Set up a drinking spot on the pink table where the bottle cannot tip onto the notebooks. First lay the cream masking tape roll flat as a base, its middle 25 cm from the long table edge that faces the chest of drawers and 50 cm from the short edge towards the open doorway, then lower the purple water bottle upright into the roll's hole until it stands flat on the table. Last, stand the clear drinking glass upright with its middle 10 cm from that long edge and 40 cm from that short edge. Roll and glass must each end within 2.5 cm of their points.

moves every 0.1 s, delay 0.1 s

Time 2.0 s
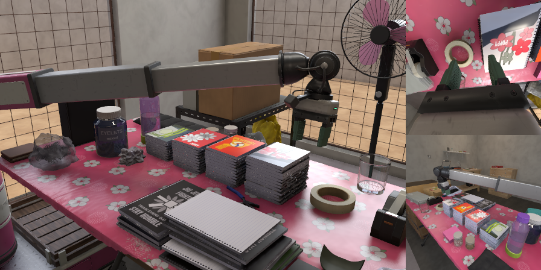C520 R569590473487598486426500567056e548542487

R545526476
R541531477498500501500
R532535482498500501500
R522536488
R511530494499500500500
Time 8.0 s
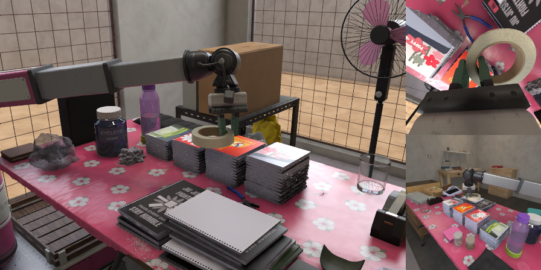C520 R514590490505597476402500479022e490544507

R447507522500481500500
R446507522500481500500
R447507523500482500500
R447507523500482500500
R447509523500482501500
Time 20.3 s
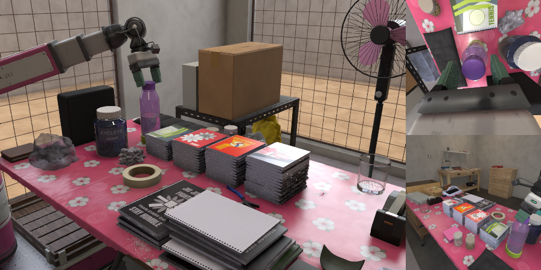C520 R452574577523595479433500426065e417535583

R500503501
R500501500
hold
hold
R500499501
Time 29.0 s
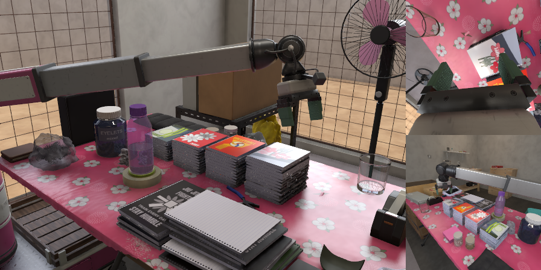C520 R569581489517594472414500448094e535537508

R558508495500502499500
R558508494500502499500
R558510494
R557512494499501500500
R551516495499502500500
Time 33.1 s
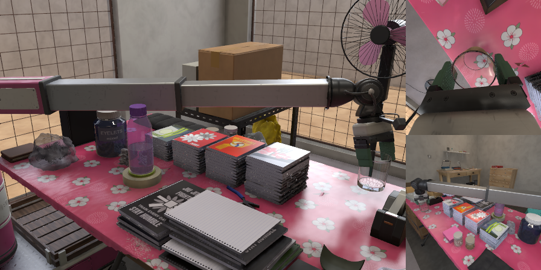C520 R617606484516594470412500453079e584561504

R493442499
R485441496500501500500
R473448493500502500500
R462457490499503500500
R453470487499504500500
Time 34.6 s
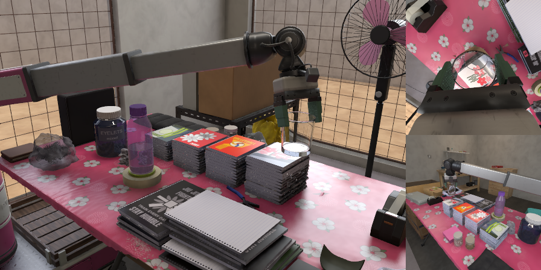C520 R555574465512594468406501467079e527531488

R441497490500505501500
R441497493499504500500
R440497495499504500500
R441497498500504500500
R441497500500504500500
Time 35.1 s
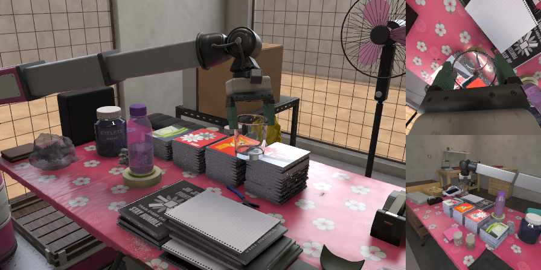C520 R525573460509594467403500475079e500531484

R440497502500504500500
R440497505500505500500
R441497508500505500500
R441498510500504500500
R442497512500504501500
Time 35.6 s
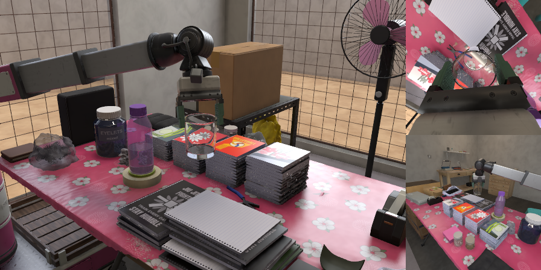C520 R495573461507594466402500482079e471531486

R442497514500504501500
R443497517500504500500
R443498519500504500500
R444498521500505500500
R444497522499505500500
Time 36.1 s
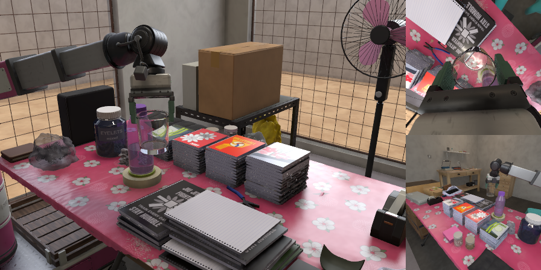C520 R469573467504594466401500488079e444532493

R444497522500504500500
R445497522500504500500
R445498522500504500500
R444498523500504500500
R445502522500504500500
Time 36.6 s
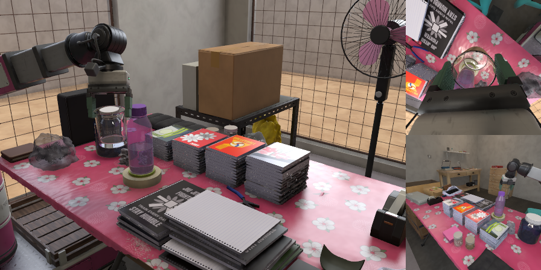C520 R438572478502594466400500496079e417533503

R446509521500504501500
R451521519500504501500
R459532517500503500500
R470543512500502500500
R482549508
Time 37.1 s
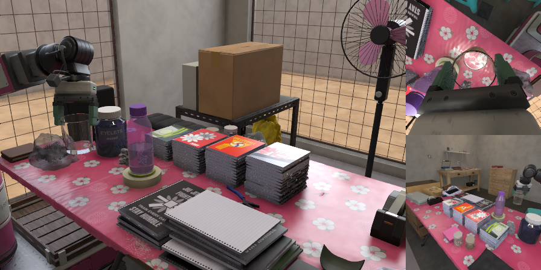C520 R414583487499594466400500502079e393541512

R491545504500501500500
R497533502
R499519501
R500507501
hold
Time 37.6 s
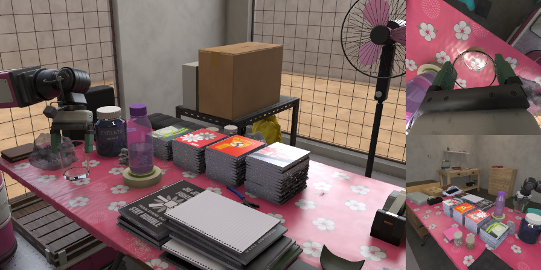C520 R410601488499594466400500504079e387558515

hold
R501507501
R502516502
R501519502
R500515501
R500510501
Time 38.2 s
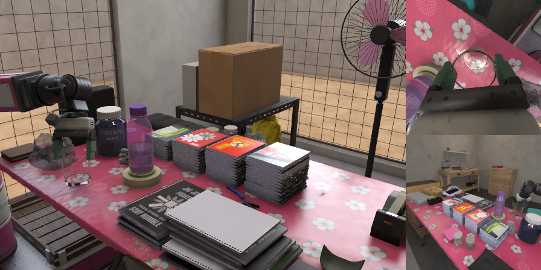C520 R410607488499594466400500504079e388563515

R500505501
R500501501
hold
hold
R500501501500500500516
hold
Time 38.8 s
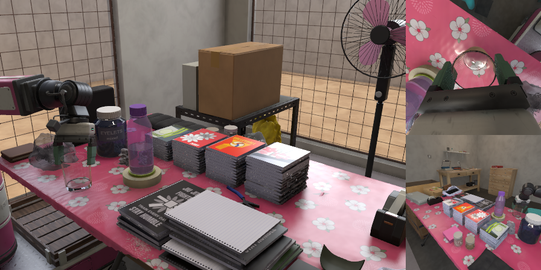C520 R410610488499594466400500504079e388566515

hold
hold
R500494500
R500485500
R500473501
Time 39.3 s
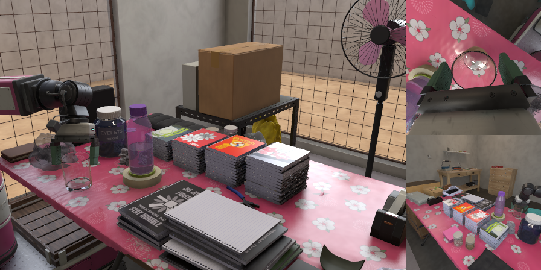C520 R410609488499594466400500504094e388566515

R500462501
R500458501
R500460501
R500467501
R500476501
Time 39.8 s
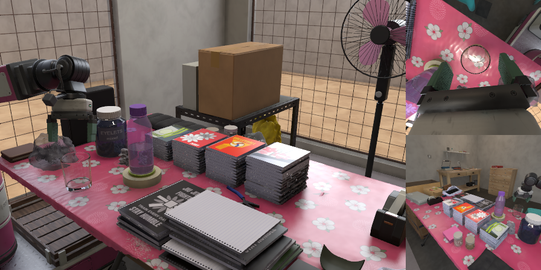C520 R411591488499594466400500504094e388552515

R500484500
R499490500
R500494501
R500497501
hold
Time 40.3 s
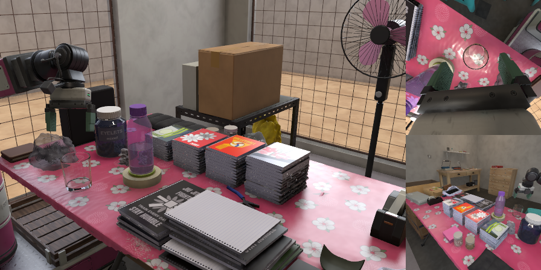C520 R411585488499594466400500504094e388546514

hold
hold
hold
R500499501
hold
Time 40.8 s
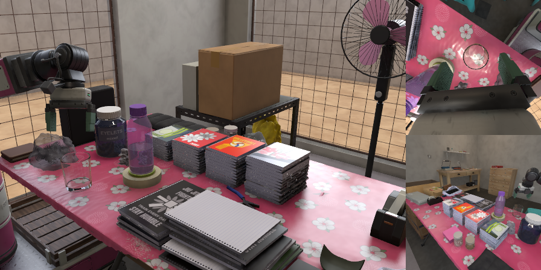C520 R411585488499594466400500504094e388545514

hold
R500499501
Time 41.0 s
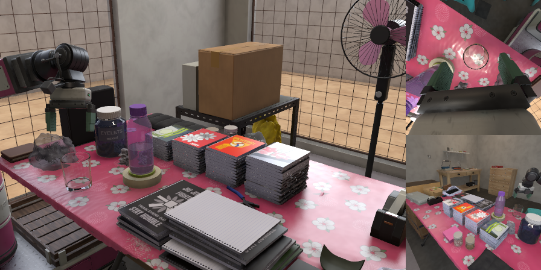C520 R411585488499594466400500504094e389546514

done
